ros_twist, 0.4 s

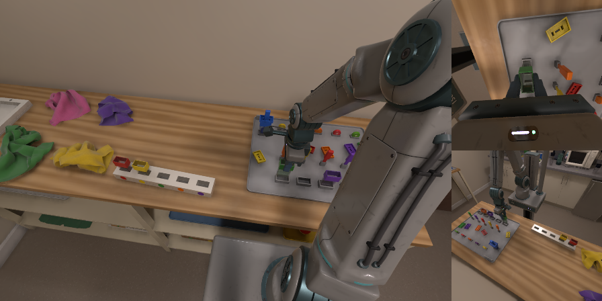R 429 14 971, 0 0 -100, 100 -1 0, 25. Base. Camera -3 161 1573, 60 9 -79, 15 -99 0

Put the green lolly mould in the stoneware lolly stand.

twist: {linear: {x: -0.031, y: 0.209, z: 0.059}, angular: {x: 0.00, y: 0.00, z: -0.02}}
gripper: {position: 0.000}
cmd_vel: {linear: {x: 0.000, y: 0.000}, angular: {z: 0.000}}
